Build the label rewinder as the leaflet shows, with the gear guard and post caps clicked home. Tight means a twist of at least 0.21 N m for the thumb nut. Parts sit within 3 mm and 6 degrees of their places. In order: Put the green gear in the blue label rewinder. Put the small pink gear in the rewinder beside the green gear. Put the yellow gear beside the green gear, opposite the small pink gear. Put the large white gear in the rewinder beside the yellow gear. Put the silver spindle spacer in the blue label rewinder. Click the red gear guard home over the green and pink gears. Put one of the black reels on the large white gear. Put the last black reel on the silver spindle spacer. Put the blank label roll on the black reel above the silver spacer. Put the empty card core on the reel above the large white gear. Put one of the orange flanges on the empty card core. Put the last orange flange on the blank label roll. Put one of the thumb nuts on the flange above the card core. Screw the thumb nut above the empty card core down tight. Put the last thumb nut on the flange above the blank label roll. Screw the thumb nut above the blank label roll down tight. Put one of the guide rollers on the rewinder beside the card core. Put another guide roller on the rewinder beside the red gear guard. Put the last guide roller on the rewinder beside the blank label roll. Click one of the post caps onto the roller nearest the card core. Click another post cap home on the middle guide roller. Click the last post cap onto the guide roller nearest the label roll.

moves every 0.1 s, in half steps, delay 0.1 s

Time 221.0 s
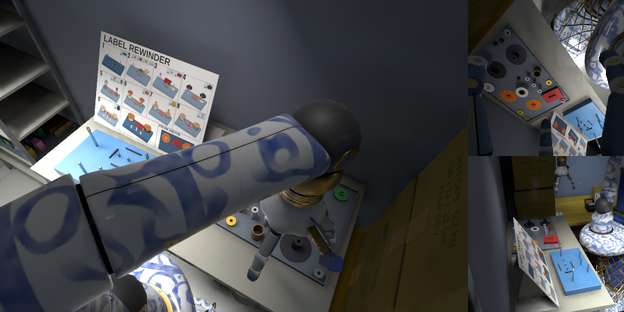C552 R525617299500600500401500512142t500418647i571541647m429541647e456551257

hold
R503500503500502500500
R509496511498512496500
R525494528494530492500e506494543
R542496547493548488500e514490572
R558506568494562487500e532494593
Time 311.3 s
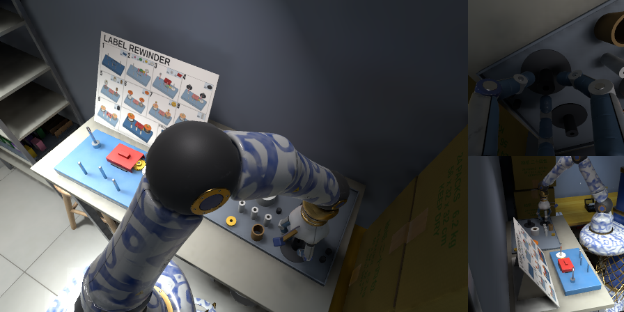C552 R549678320500600500495500600033t500476647i521512646m479512646e494561294

Rt500505500i496498500m504498500
Rt500505500i496498500m504498500
Rt500505500i496498500m504498500
R500500500i496498500m504498500
Rt500502499i500499500m501500500
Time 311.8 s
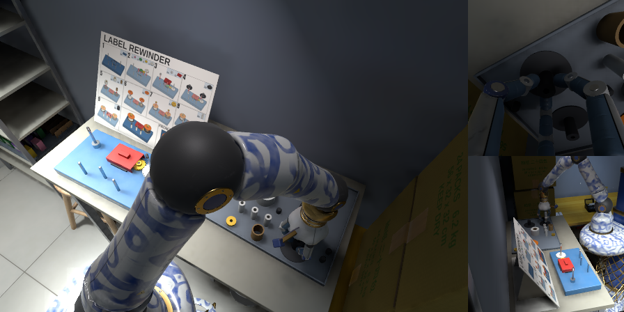C552 R549679320500600500495500600021t500482647i516510647m484509647e494562294

Rt500509496i490494495m510494495
Rt500517491i480488488m519489488
Rt500522488i474484482m526485482
Rt500519489i478486485m522487485
Rt500515493i483489490m516489490
R500498500
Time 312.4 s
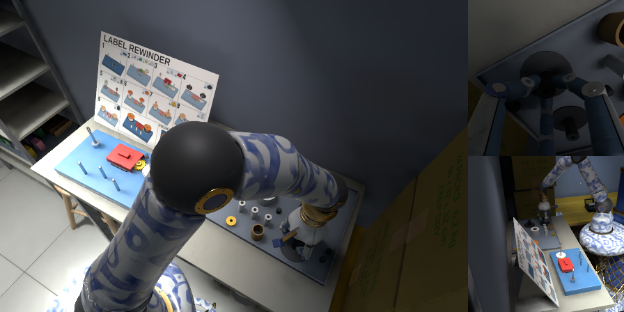C552 R549679320500600500495500600017t500484646i515509646m487509646e494562294

R500486500
R498468501t500515492
R491442504500498500500
R482420508
R462410519500496500500t500516491i482488488m517488489
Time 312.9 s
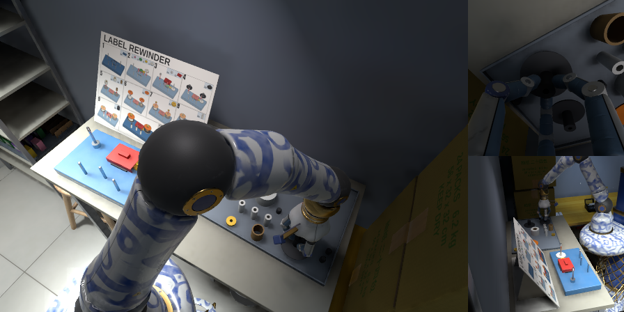C552 R547670321500600500494500600017t500484646i515509646m486509646e488558291

R445412529500492500500t500518490i479487486m519487487
R427424537500490500500t500520489i477485484m522485485
R418438542501488502500t500521488i476485483m523485483
R409454547499486503500m523485484
R404466549499486503500
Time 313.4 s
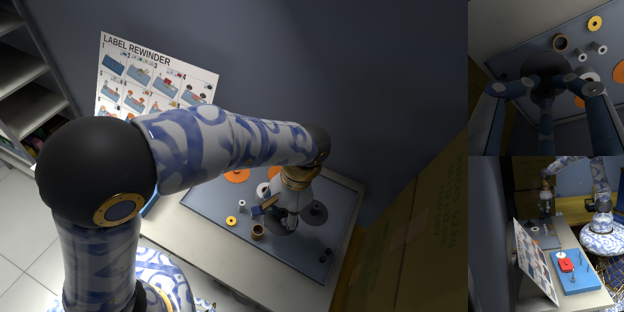C552 R530650329501600501486500599017t500484646i514509646m486508645e470552284

R400476551499486503500
R398482551501484502500
R397490554501482502500
R397494554501482502500
R399498553499484503500
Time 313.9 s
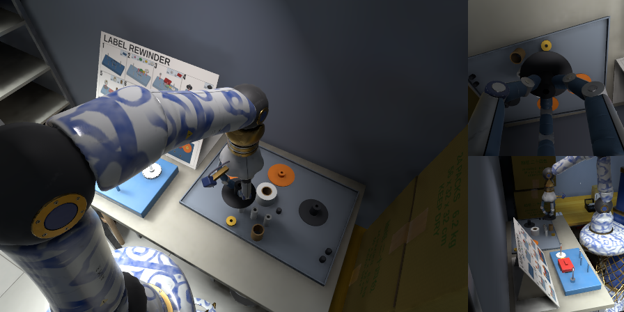C552 R504645343501600500472500596017t500484646i514509646m486509646e461550281

R398498551501484502500i477484483
R396500552501484502500
R396500552501482502500
R399500553501482502500
R398500551501484502500
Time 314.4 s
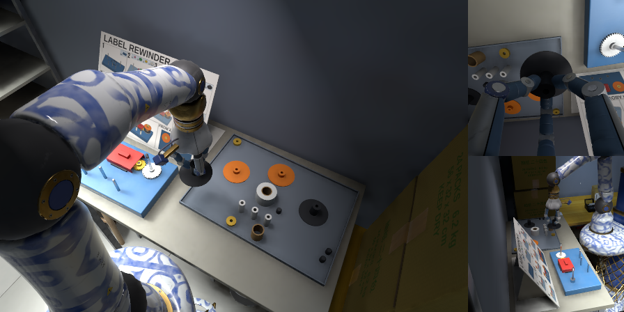C552 R477645356501600500457500590017t500484646i514509646m486509645e459550284

R398502551501486502500
R400502551501486502500i477484484m522484484
R411506546501488502500
R427510538501490502500
R452514525
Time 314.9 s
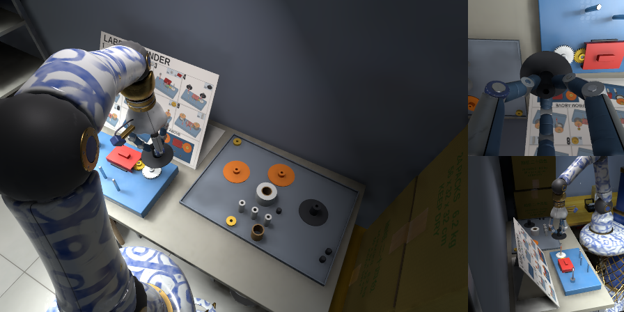C552 R452646368501600500447501585017t500484646i514509646m486508645e460553295

R475514513t500519490i480485486m519486487
R489508505501498502500t500517492i482487489m517487489
Rt500515493i484488490m515488491
hold
Rt500516492
